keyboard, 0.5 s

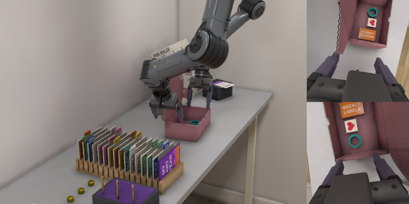R 189 690 1838, -14 93 -34, -93 0 37, 80. L 45 641 1585, 18 87 46, 93 0 -37, 94. Base. Camera 1552, -1 34 94, 100 3 0

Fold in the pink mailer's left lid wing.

R> a1 f7 L> d70 w26
